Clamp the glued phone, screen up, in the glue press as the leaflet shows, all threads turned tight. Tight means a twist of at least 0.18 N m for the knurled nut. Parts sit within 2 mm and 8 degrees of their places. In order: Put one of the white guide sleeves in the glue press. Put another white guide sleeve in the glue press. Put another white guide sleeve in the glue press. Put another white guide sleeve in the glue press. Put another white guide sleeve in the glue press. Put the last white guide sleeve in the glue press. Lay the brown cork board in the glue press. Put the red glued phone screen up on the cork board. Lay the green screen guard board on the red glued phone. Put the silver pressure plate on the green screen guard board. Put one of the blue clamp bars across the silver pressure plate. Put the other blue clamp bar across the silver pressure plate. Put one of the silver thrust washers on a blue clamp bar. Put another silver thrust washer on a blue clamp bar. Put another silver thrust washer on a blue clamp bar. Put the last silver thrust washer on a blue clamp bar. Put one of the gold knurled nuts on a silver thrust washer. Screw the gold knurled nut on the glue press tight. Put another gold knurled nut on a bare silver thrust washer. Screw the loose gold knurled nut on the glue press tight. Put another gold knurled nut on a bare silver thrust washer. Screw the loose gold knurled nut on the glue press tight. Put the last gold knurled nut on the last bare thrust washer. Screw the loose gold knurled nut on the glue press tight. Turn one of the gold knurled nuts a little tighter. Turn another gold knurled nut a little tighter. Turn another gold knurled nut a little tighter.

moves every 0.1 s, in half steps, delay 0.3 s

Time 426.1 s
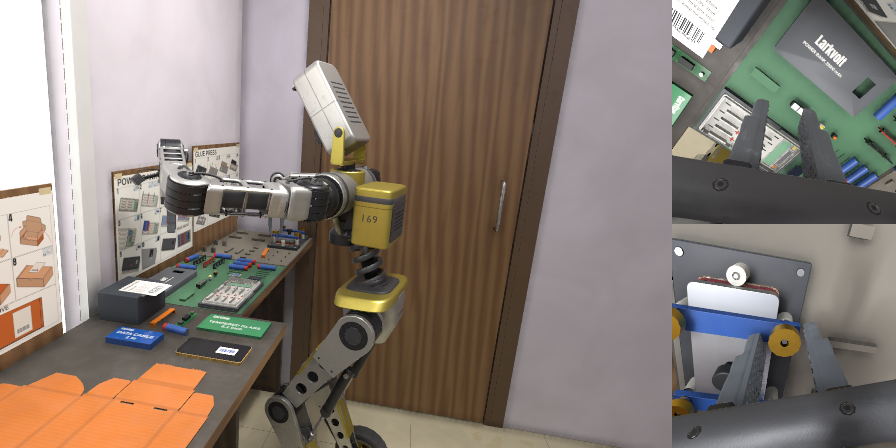C513 R447615688500600500405500470034e519557692 L393581542500600500470500595027e425543479

R500500500500400500500
R500500500500398500500
R500500500500398500500
R500500500500404500500
R500500500500438500500
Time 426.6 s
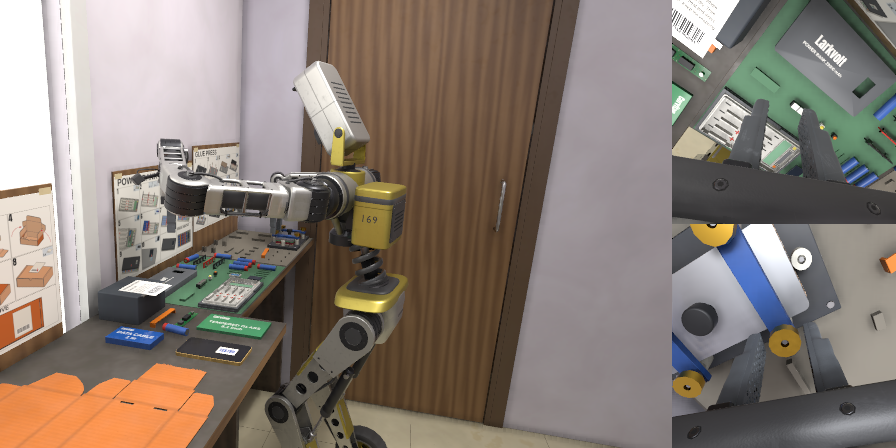C513 R447615688500600500467500406034e519556692 L393581542500600500470500595027e425543479

R500500500500484500482
R500500500500540500500
R500500500500584500500e504496501
R500500500500604500500
R500500500500608500500
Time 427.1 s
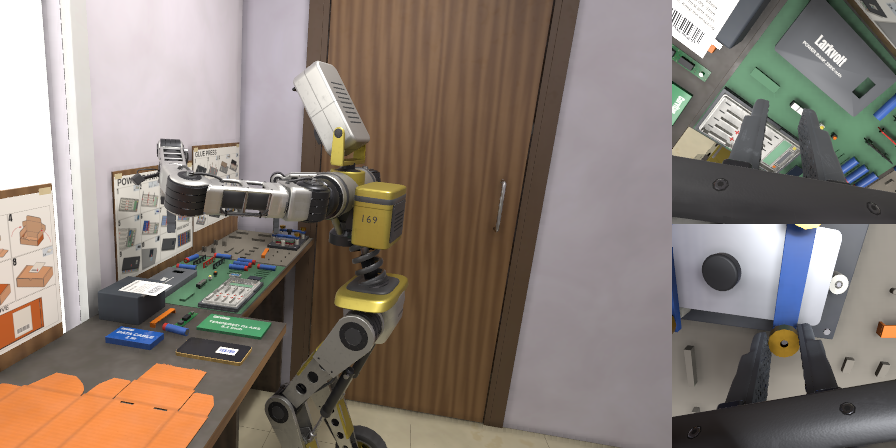C513 R447615688500600500517500401024e519556692 L393581542500600500470500595027e425543479

R502500501500608500500
R502502501500610500500
R502500501500610500500
R501500503500610500500
R501500503500610500500e497494501
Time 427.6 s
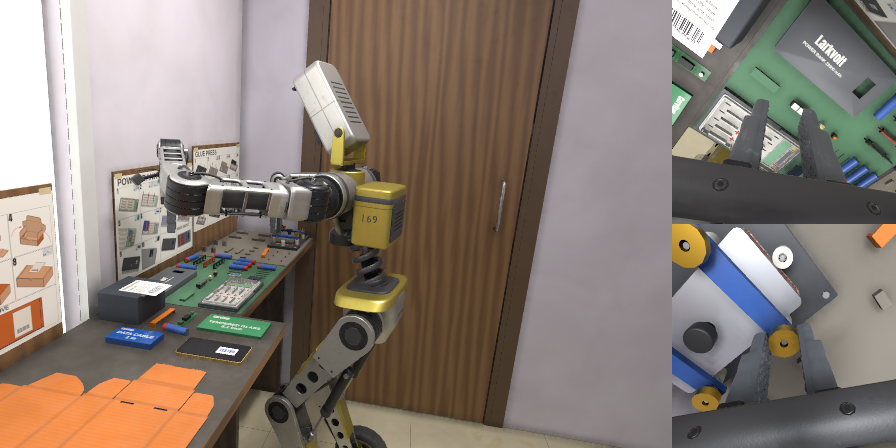C513 R447615688500600500431500428024e519556692 L393581542500600500470500595027e425543479

R502502501501608498500
R502500501498608499500
R500500500498608499500
R500500500500610500500
R501500498500602500500
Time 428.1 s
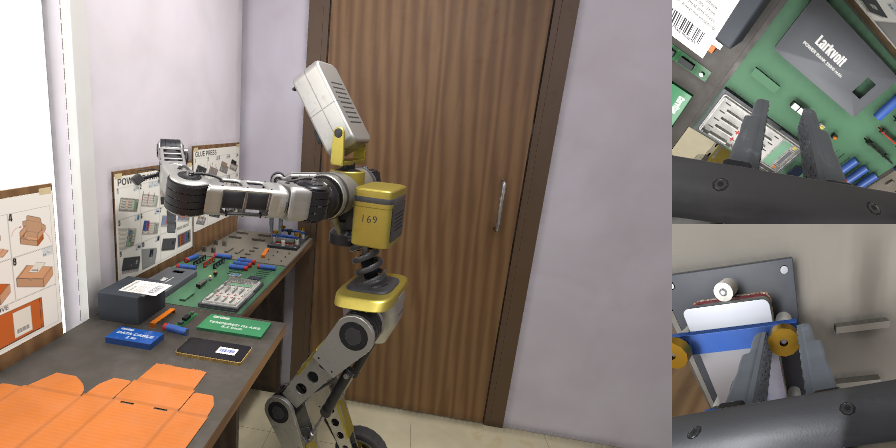C513 R447615688500600500402499518024e519556692 L393581542500600500470500595027e425543479

R500500500500566500500
hold
hold
R500500500500502500500
R500500500500502500490
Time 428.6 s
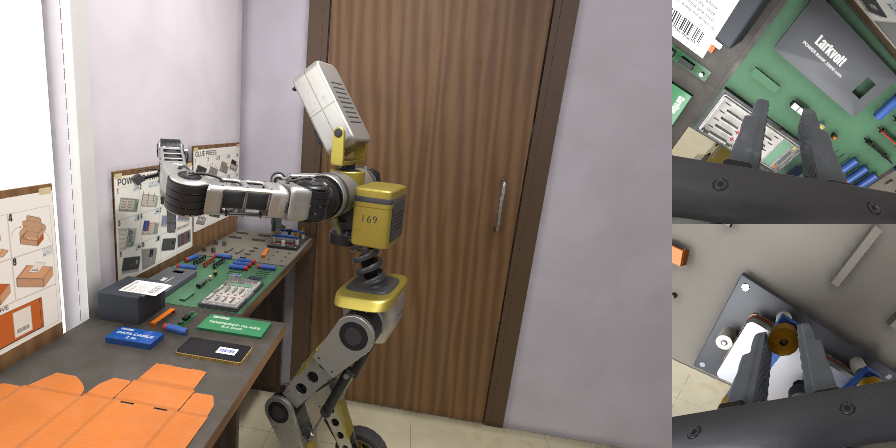C513 R447615688500600500442500581023e520557692 L393581542500600500470500595027e425543479

hold
R500500500500506500500
R500500500500530500500
R500500500500552500500
R500500500500544500500
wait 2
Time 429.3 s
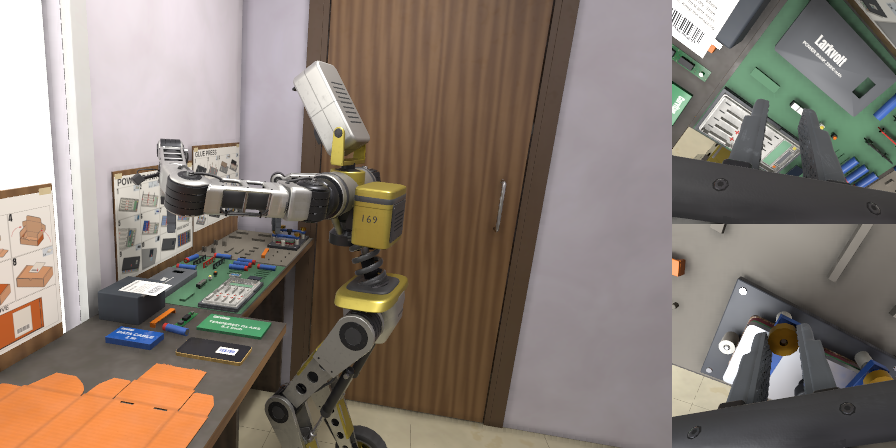C513 R447615688500600500453500588023e519557692 L393581542500600500470500595027e425543479

hold
R500500500500464500510
R500500500500424500508
R500500500500406500500e497492501
R500500500500404500500
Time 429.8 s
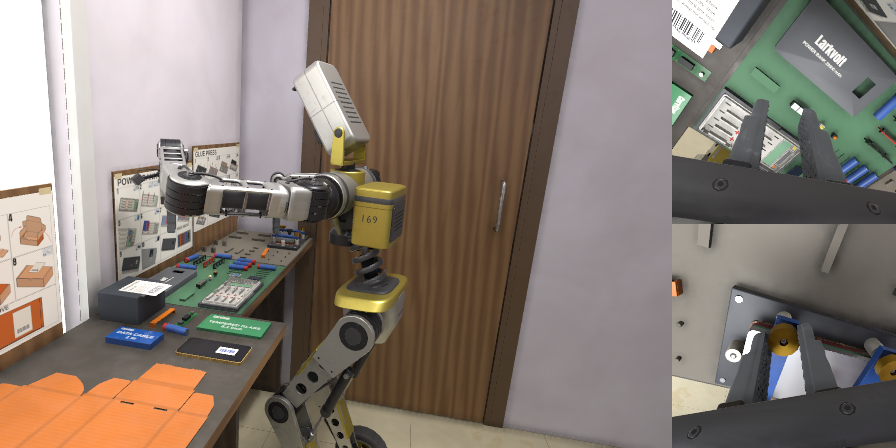C513 R447615688500600500463500593027e519557692 L393581542500600500470500595027e425543479

R500500500500404500500
R500500500500404500500
R500500500500406500500
R500500500500406500500
R500500500500404500500
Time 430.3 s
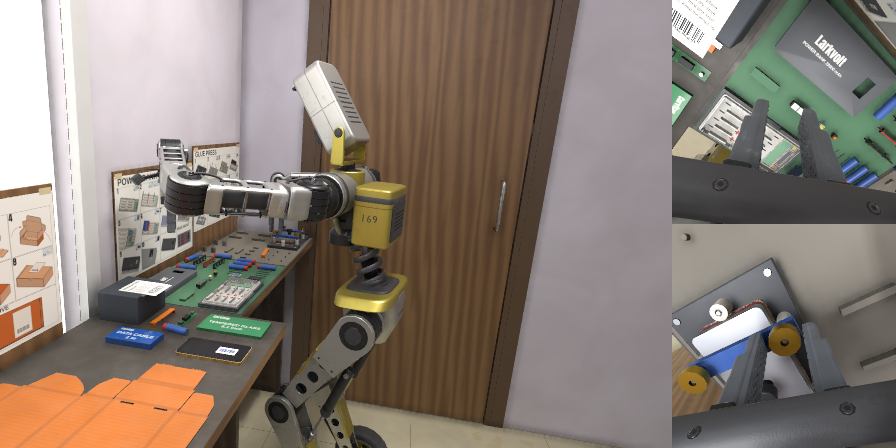C513 R447616688500600500406500533032e519556692 L393581542500600500470500595027e425543479

R500500500500410500500
R500500500500442500500
R500500500500486500484
R500500500500538500500
R502500501500580500500e502494501
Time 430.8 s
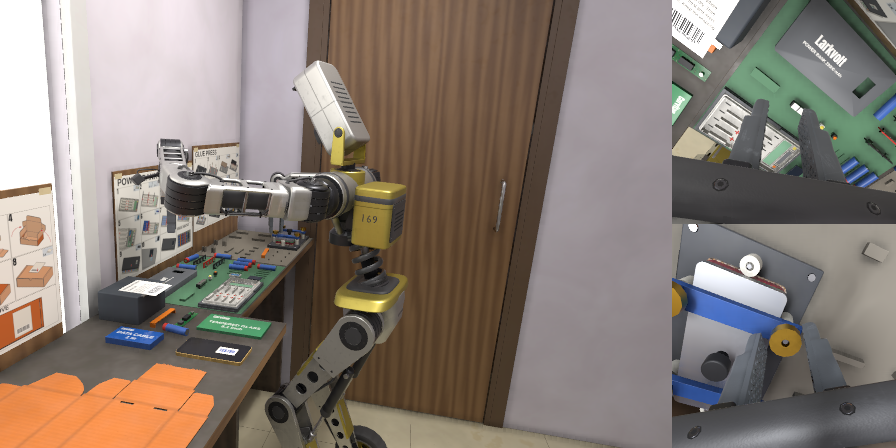C513 R447615688500600500412500453032e519557692 L393581542500600500470500595027e425543479

R502500501500600500500
R502500501500604500500
R502500501500604500500
R502500501500604500500
R500500500498604499500
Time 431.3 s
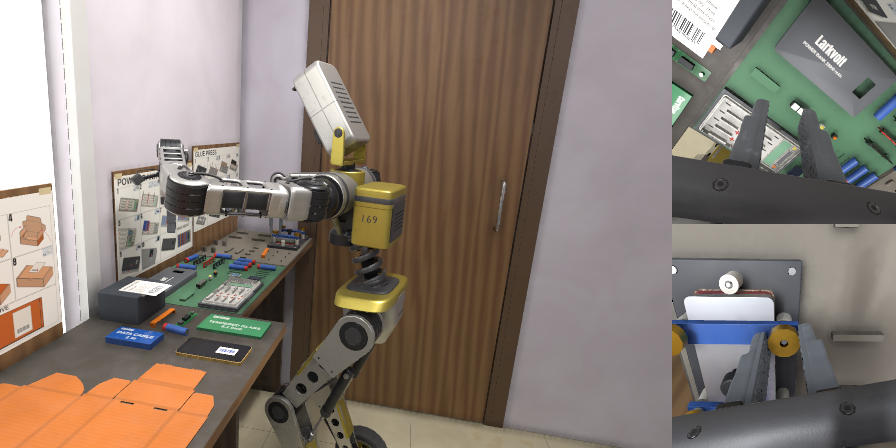C513 R447615688500600500400500503025e519556692 L393581542500600500470500595027e425543479

R500500500498598499500
R500500500500562500500
R500500500500524500500
hold
R500500500500500500490
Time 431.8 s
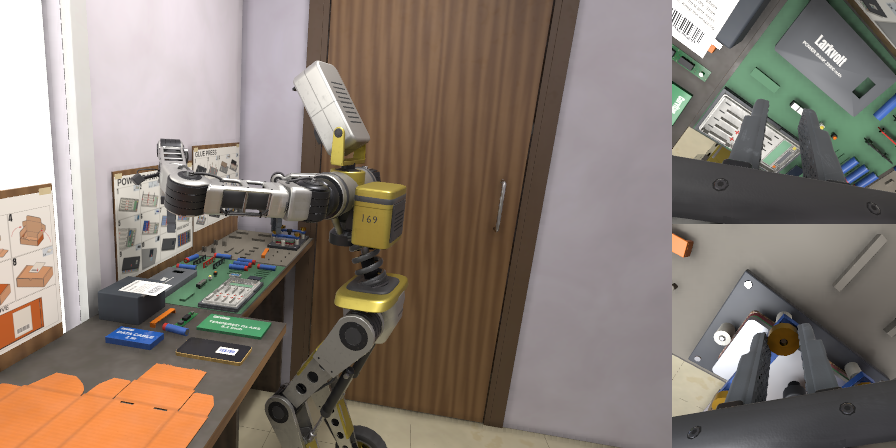C513 R447615688500600500439500580024e519557692 L393581542500600500470500595027e425543479

R500500500500504500500
R500500500500528500500
R500500500500550500500
R500500500500540500500
hold
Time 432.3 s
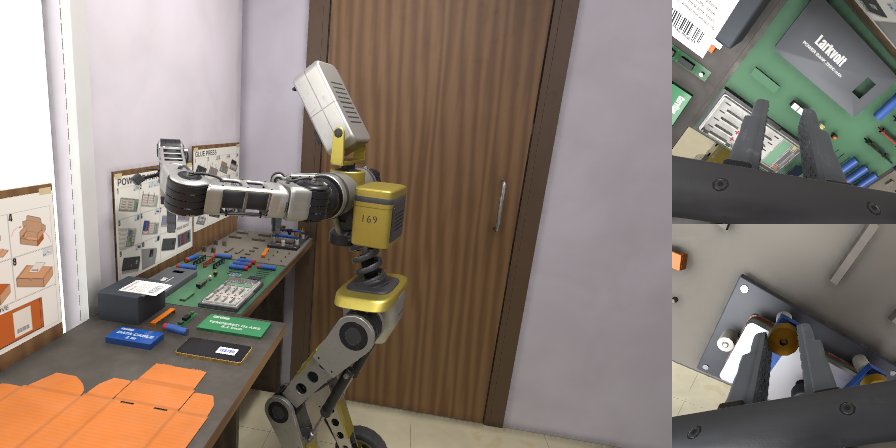C513 R447615688500600500446500584023e520557692 L393581542500600500470500595027e425543479

hold
hold
R500500500500502500510
hold
hold
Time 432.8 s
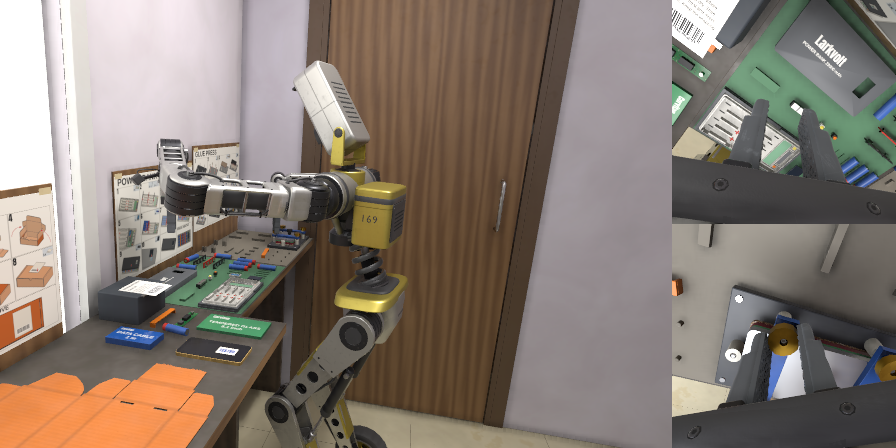C513 R447615688500600500465500594024e520557692 L393581542500600500470500595027e425543479

hold
R500494500
R500480500
R499470504500498500500
R501466510500492500500
R502474511501482498500e502486501
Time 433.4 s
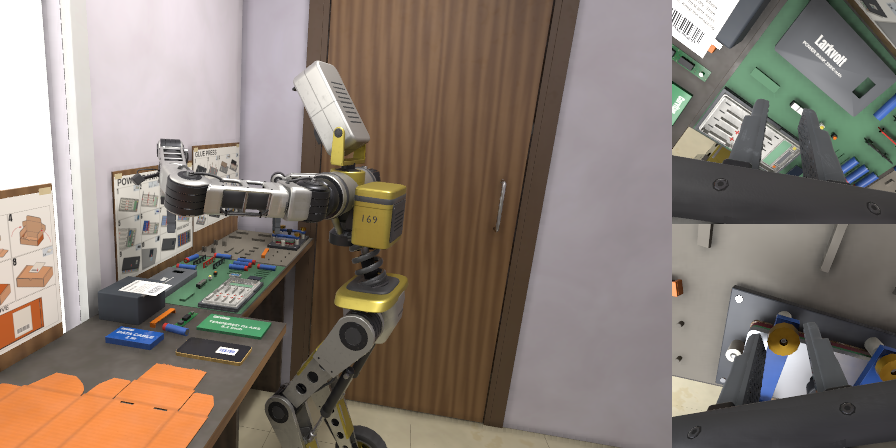C513 R447615688500600500466500594034e520557692 L393581542500600500470500595027e425543479

R503486509500470500500e502490501
R502498508500464500500e502492501
R502502508500462500500
R501500510500460500500
R502500511500462500500
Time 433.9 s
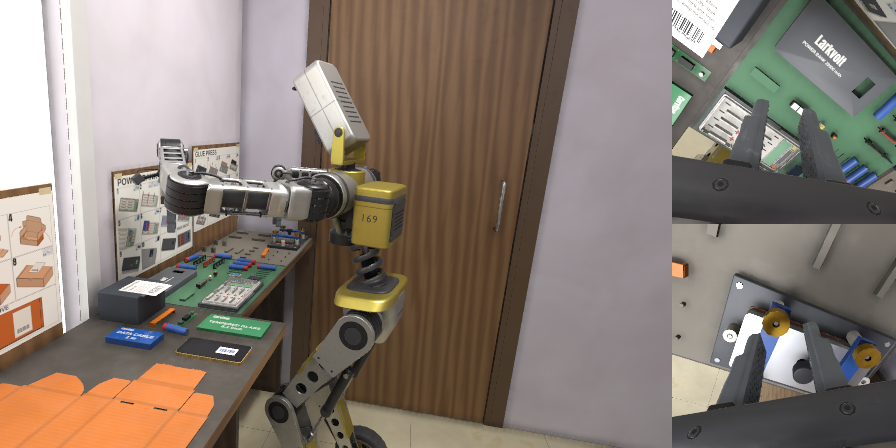C513 R448608690500600500454500589034e520555693 L393581542500600500470500595027e425542479

R501502513500462500500
R503502514500462500500
R503502514500462500500
R503502514500462500500
R501502513500462500500
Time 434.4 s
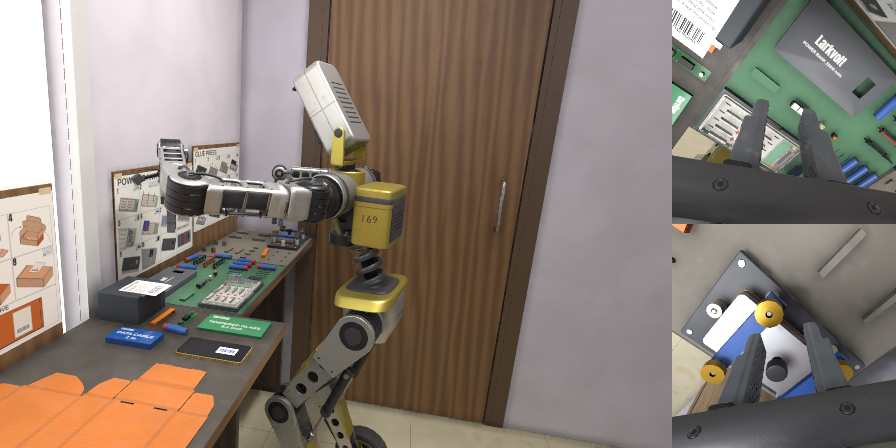C513 R448609693500600500426500567034e520554693 L393581542500600500470500595027e425543479

R502502511500462500500
R504500512500462500500
R503500514500462500500
R503502514502462501500
R501502513502460501500
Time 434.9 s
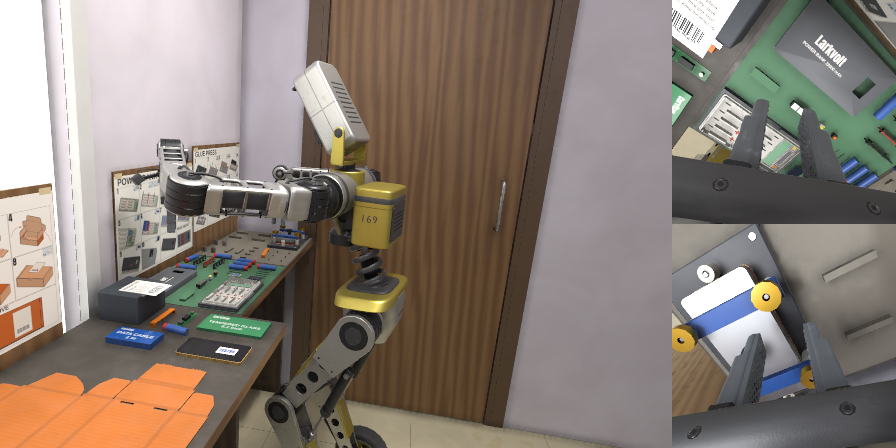C513 R449609696500600500407500537034e521554693 L393581542500600500470500595027e425543479

R503502514500460500500
R503502514500462500500
R504502512500462500500
R503500514500462500500
R503500514500462500500
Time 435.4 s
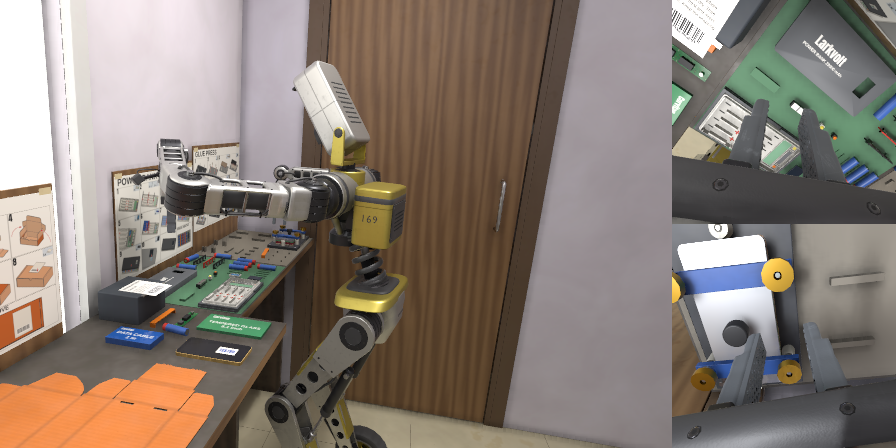C513 R449609700500600500400500502034e521554693 L393581542500600500470500595027e425543479

R501502513500462500500
R501502513500462500500
R501502513500462500500
R503502514502462501500
R504502512502462501500
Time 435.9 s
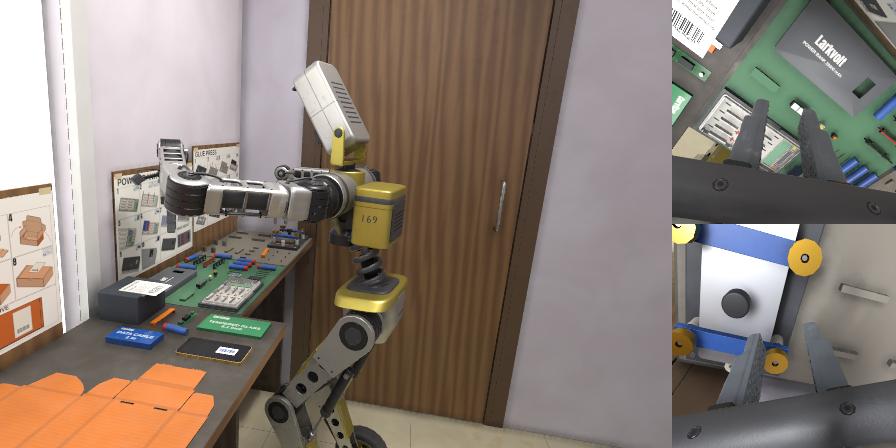C513 R450610704500600500405500468034e522554693 L393581542500600500470500595027e425543479

R504500512500462500500
R503500514500462500500
R501502513500460500500
R501502513500460500500
R501502513500462500500
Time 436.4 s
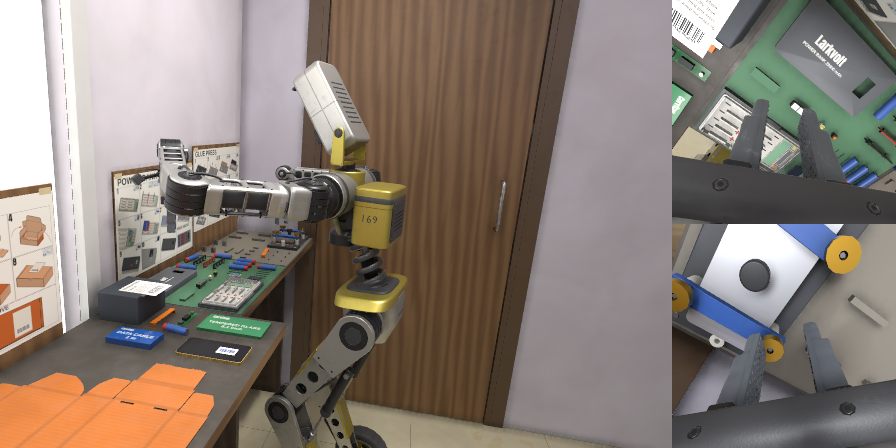C513 R451610707500600500423500437034e522555693 L393581542500600500470500595027e425543479

R503500514500462500500
R503500514500464500500
R502502511500466500500e500492500
R502502508502472501500
R501500506502482501500
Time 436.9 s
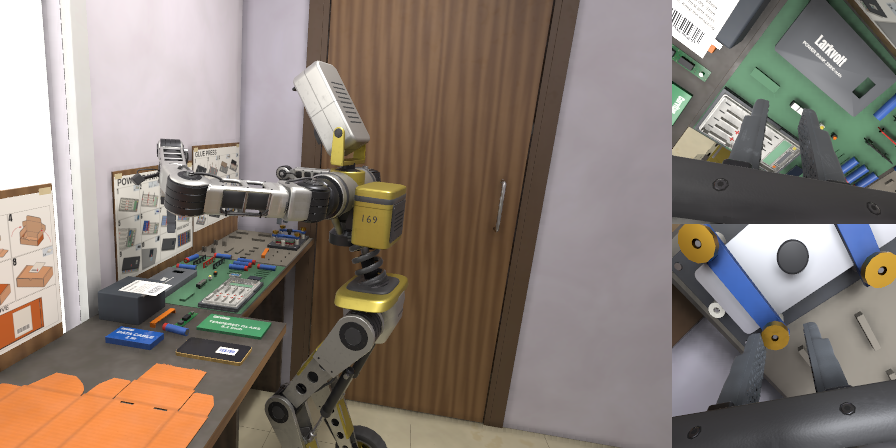C513 R451611710500600500450499413034e521555693 L393581542500600500470500595027e425543479

R502500504501490498500
hold
R500500500500498500500
hold
hold
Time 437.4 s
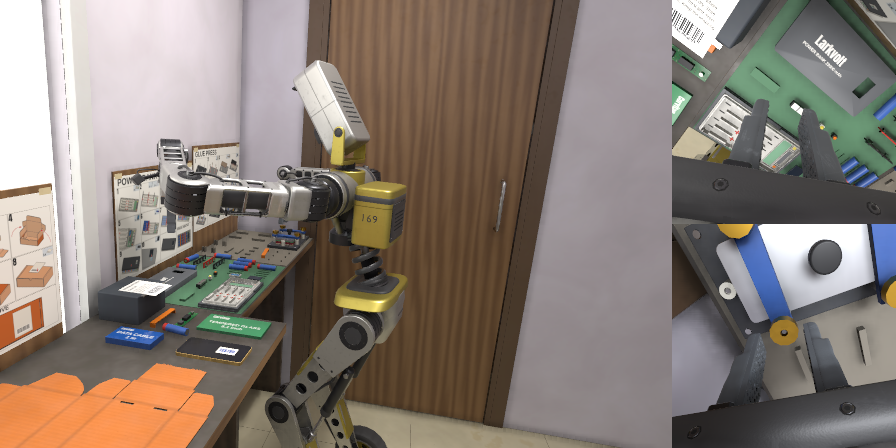C513 R452611713500600500470500405034e521554693 L393581542500600500470500595027e425542479

R500510500
R500520500
R500524500
R497522501500496500500
R497514501500468500500
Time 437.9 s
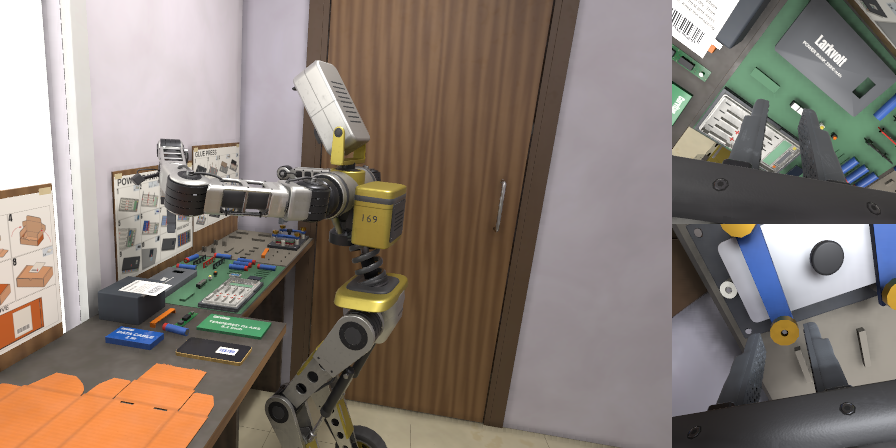C513 R452611713500600500471500404034e521554693 L393581542500600500470500595027e425542479

R500504500500442500500
R501500498500454500500
R500500500500486500482
R500500500500524500500
R500500500500552500500
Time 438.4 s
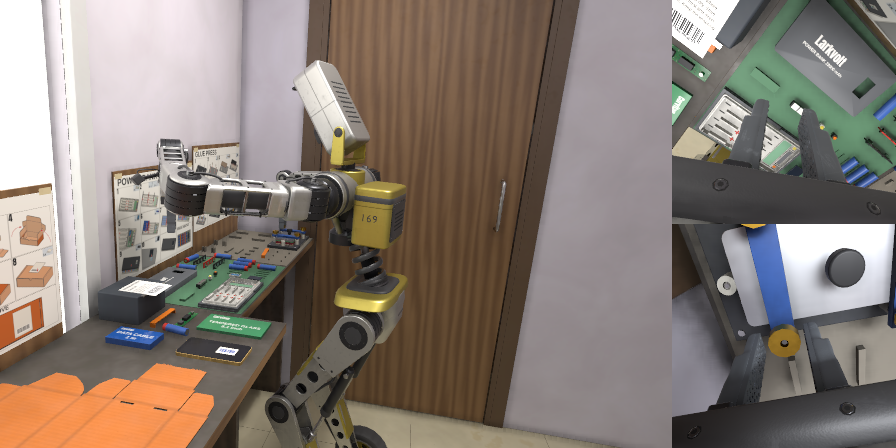C513 R451616713500600500492500400034e521555693 L393581542500600500470500595027e425542479

R500500500500566500500
R500500500500564500500
R500500500500540500500
hold
hold
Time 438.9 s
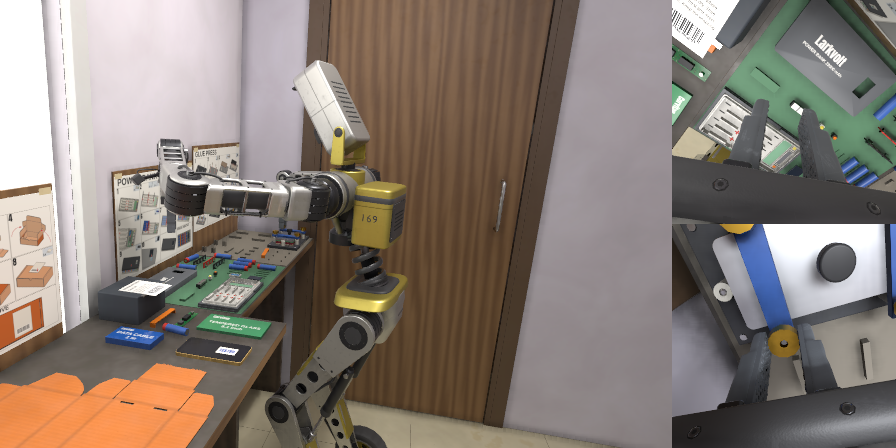C513 R452616713500600500469500405024e521556693 L393581542500600500470500595027e425542479

hold
R500500500500532500490
R500500500500556500500
R500500500500544500500
hold
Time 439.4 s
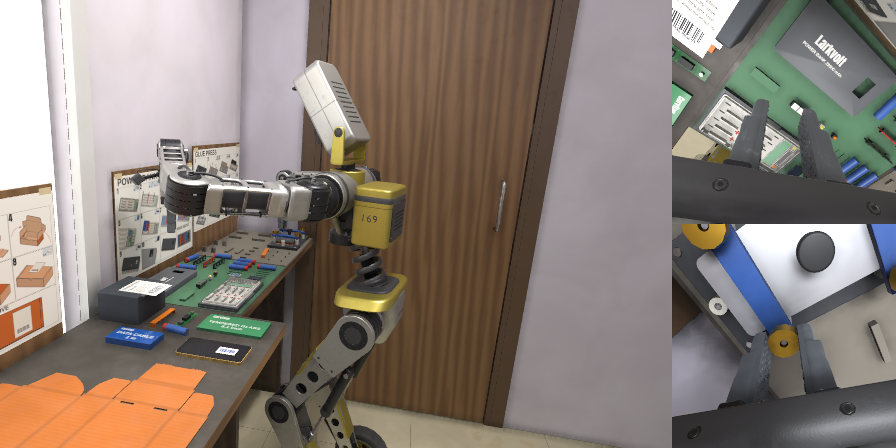C513 R452616713500600500454500411024e521556693 L393581542500600500470500595027e425542479

hold
R500500500500502500500
hold
hold
R500500500500502500510
R500500500500502500509
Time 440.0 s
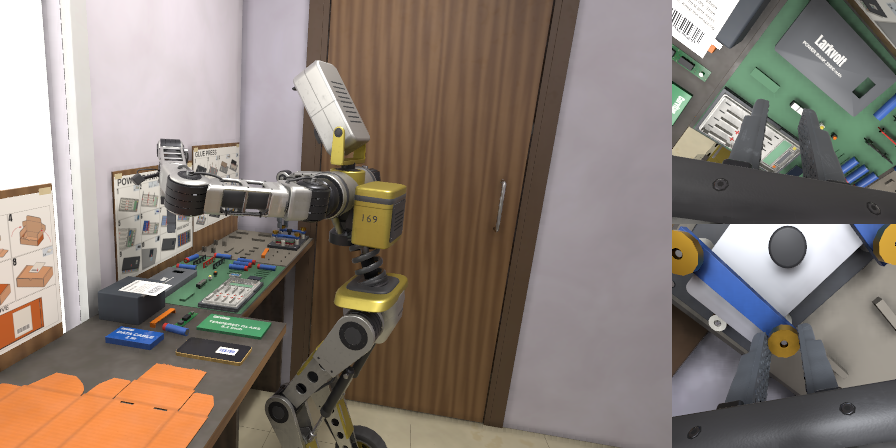C513 R452616713500600500432500426025e521556693 L393581542500600500470500595027e425542479

hold
hold
R500494500
R500482500
R506472499500496500500
R516466498500492500500
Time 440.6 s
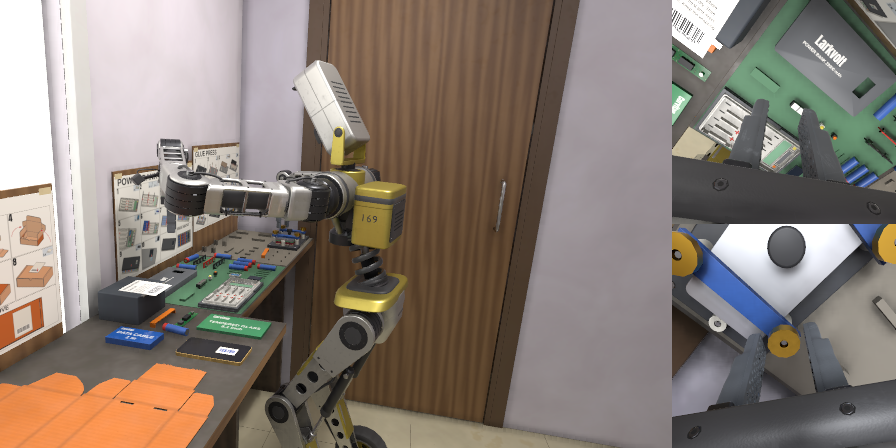C513 R452616713500600500432500427034e521556693 L393581542500600500470500595027e425542479

R532472495500484500500
R547488491500474500500
R557502490500466500500
R561508488498464499500
R558508488498466499500
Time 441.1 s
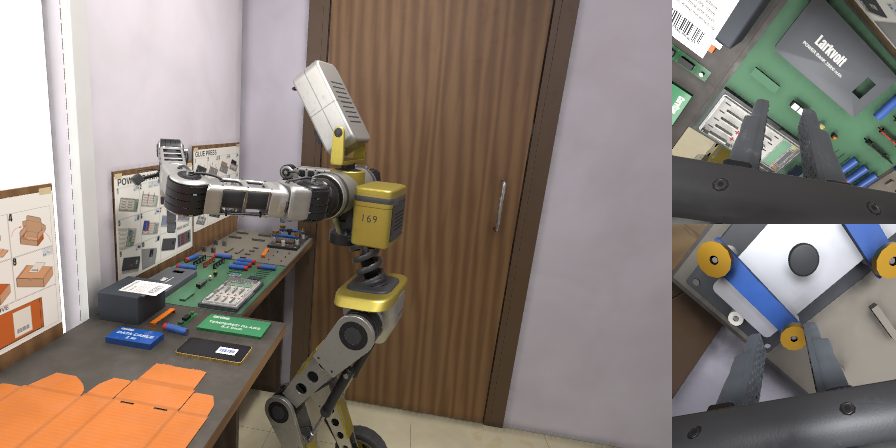C513 R456609712500600500438500421034e525554693 L393581542500600500470500595027e425542479

R553506490500470500500
R542506492500476500500
R531504494500484500500
R517502497500490500500
hold
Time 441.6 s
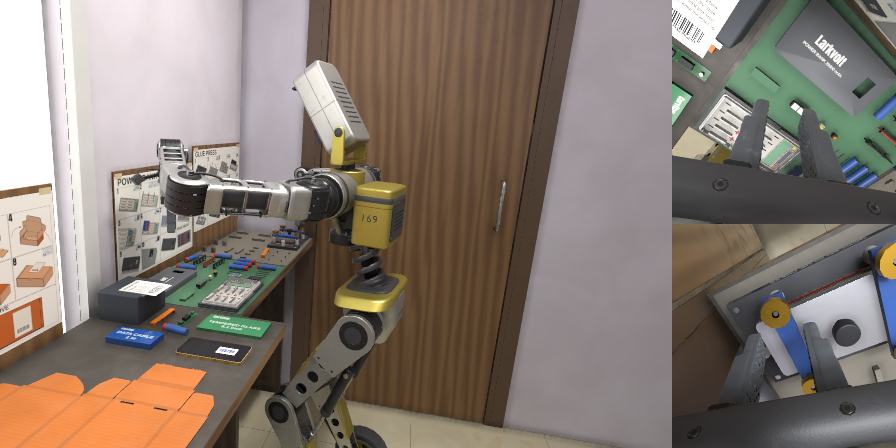C513 R471610709500600500464500407034e541552693 L393581542500600500470500595027e425542479

hold
hold
R499510502
R499518502
R500524500498500499500
R500522500498496499500
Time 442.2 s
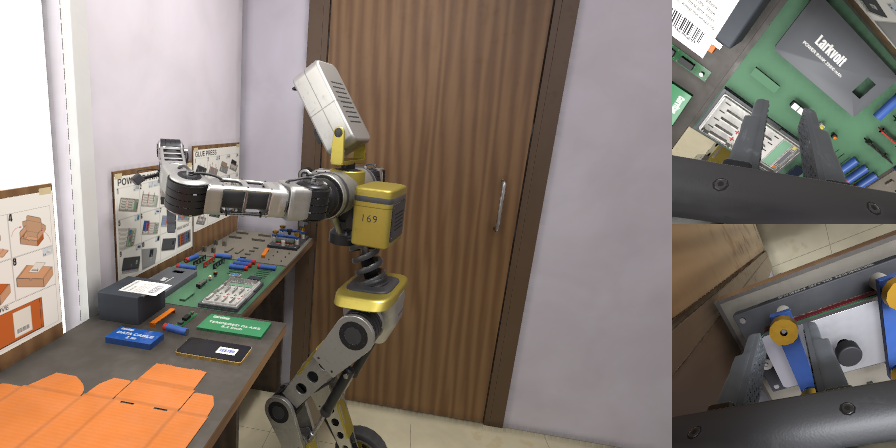C513 R474611708500600500470500404034e545552693 L393581542500600500470500595027e425542479

R500512500500476500500
R500504500500454500500
R500500500500442500500
R500500500500442500500
R500500500500464500500
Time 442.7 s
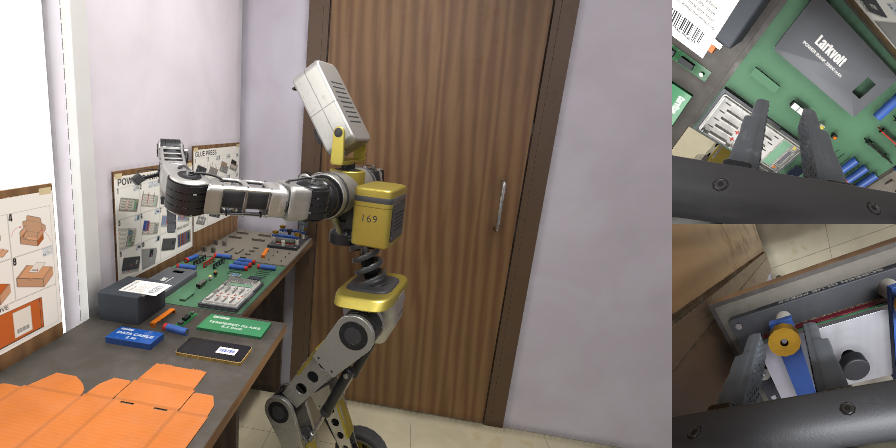C513 R474616709500600500477500403034e544553693 L393581542500600500470500595027e425542479

R500500500500492500482
R500500500500526500500
R500500500500552500500
R500500500500566500500
R502500501500564500500
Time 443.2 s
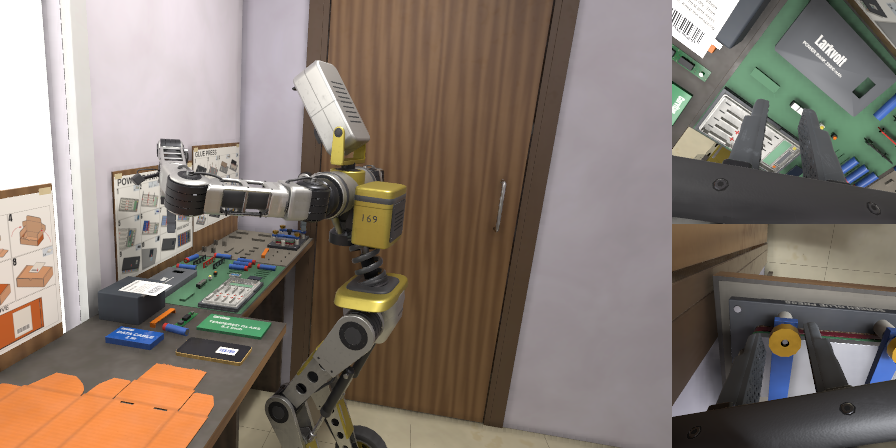C513 R474616709500600500513500401025e544553693 L393581542500600500470500595027e425542479

R500500500500540500500
R500500500500516500500
hold
hold
R499500502500528500500
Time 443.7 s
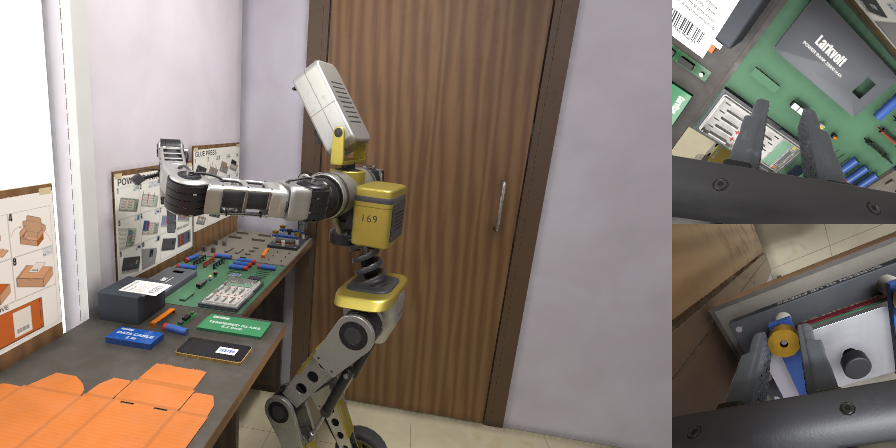C513 R474616708500600500468500405024e544553693 L393581542500600500470500595027e425542479

R499500502500552500500e502494501
R500500500500540500500
R500500500500516500490
hold
hold
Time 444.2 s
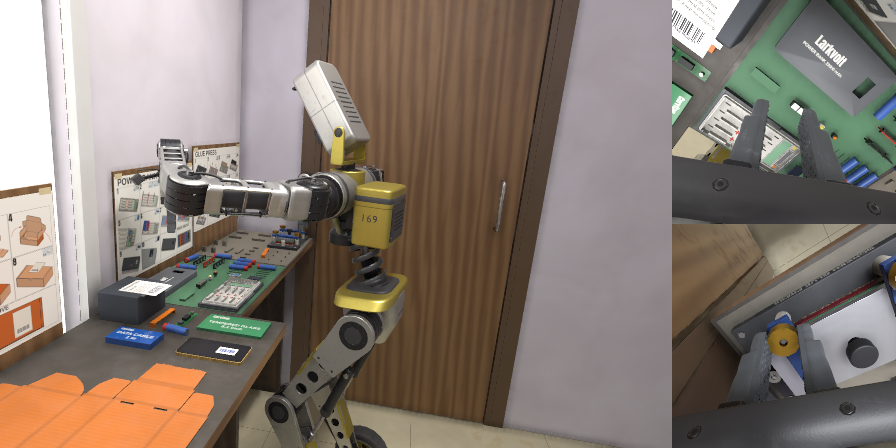C513 R474616709500600500449500414024e544553693 L393581542500600500470500595027e425542479

hold
hold
R500500500500502500511
hold
hold
hold
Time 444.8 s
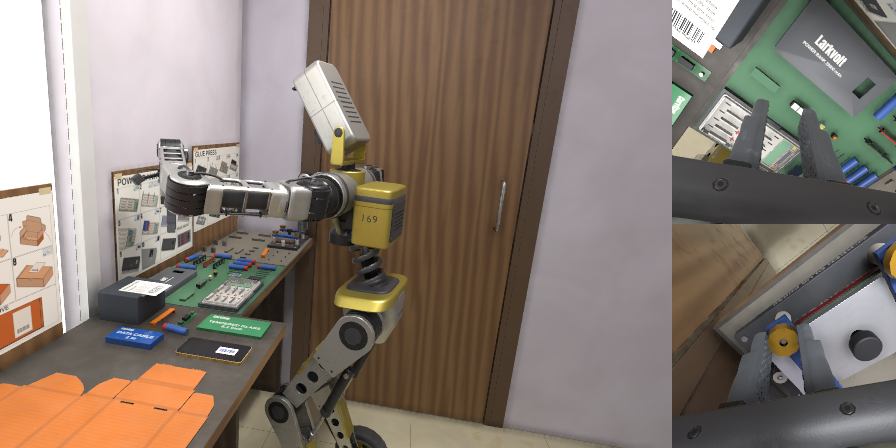C513 R474616709500600500444500417023e544552693 L393581542500600500470500595027e425542479

R500494500
R500484500
R501468496
R502448487
R506434470
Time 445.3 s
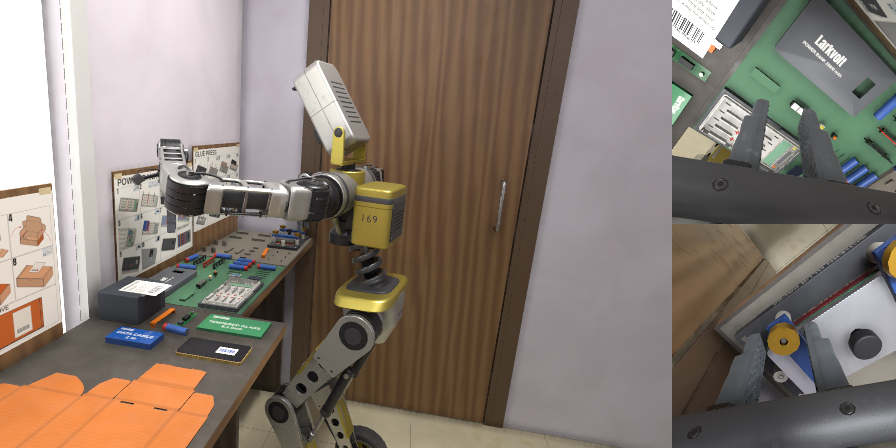C513 R474615709500600500443500418034e544552693 L393581542500600500470500595027e425542479

R510430449
R512430436
R511430433
R509434436
R509440443
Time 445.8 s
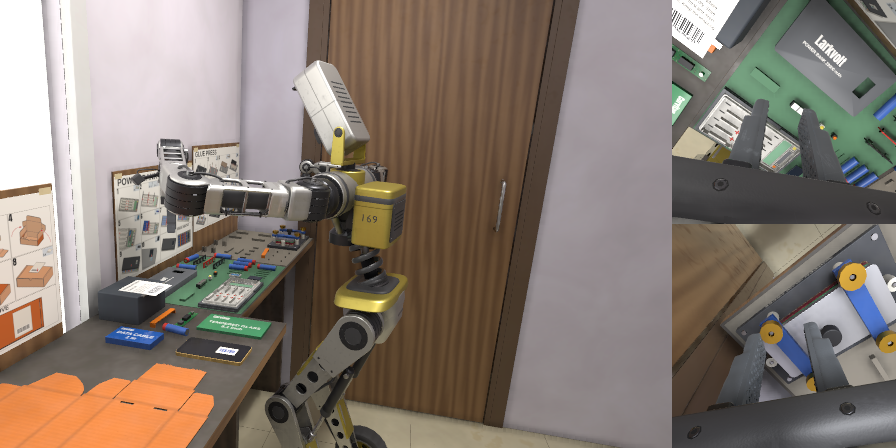C513 R476600701500600500443500418034e547550692 L393581542500600500470500595027e425542479

R507454454
R506470470
R503484485
hold
R499500497
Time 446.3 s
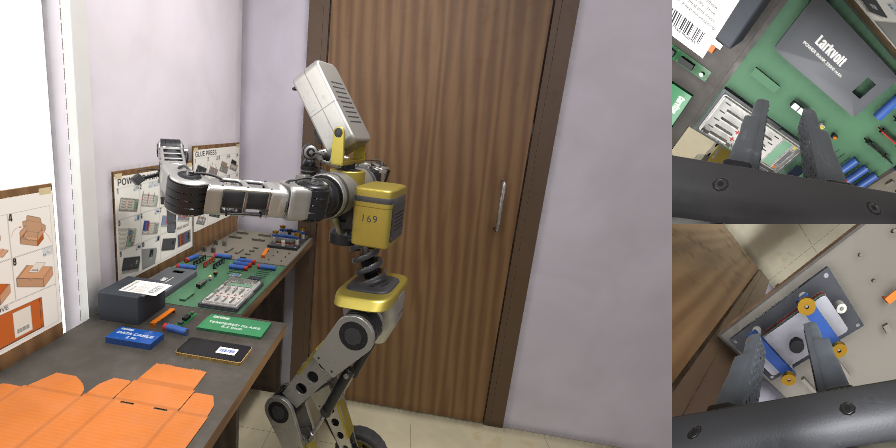C513 R478584686500600500443500418034e548548692 L393581542500600500470500595027e425542479

hold
hold
hold
hold
hold
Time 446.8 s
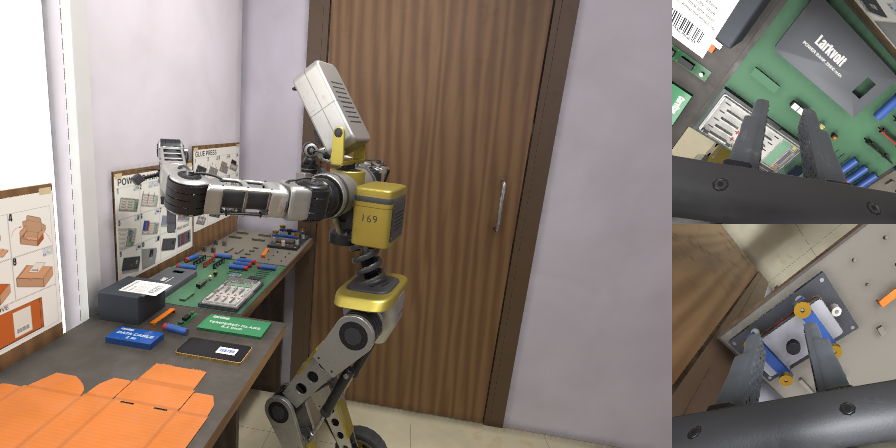C513 R478583685500600500443500418034e548548692 L393581542500600500470500595027e425542479

hold
hold
hold
hold
hold
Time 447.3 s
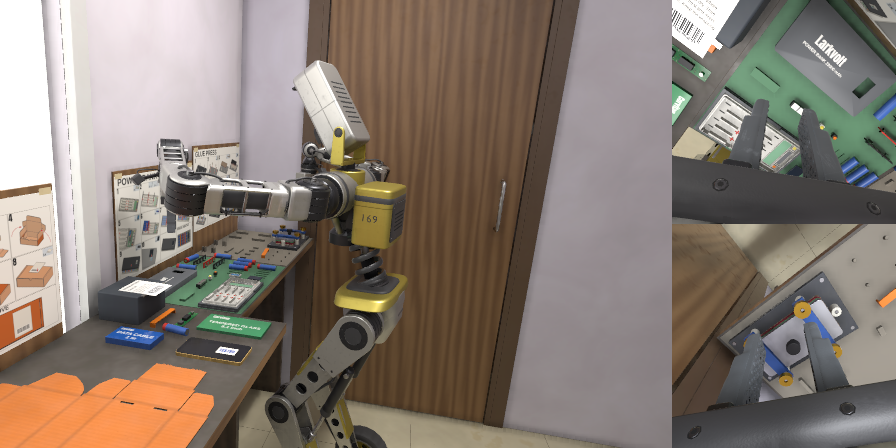C513 R478583685500600500443500418034e547548692 L393581542500600500470500595027e425542479

hold
hold
hold
hold
hold
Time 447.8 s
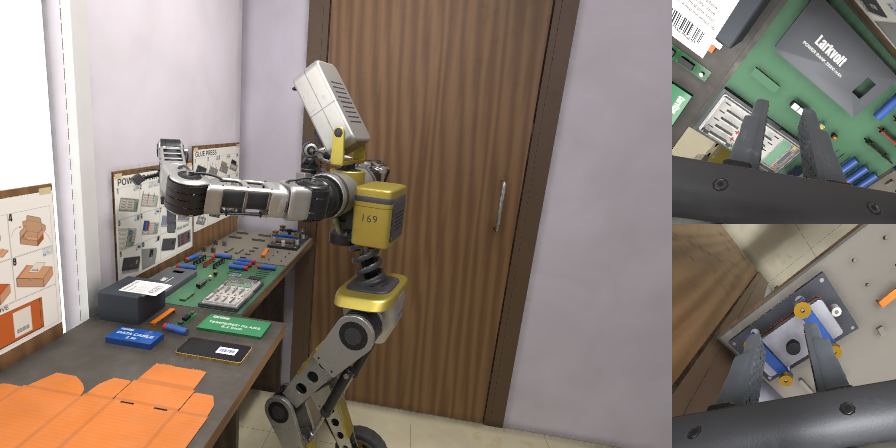C513 R478583685500600500443500418034e547548692 L393581542500600500470500595027e425542479

done
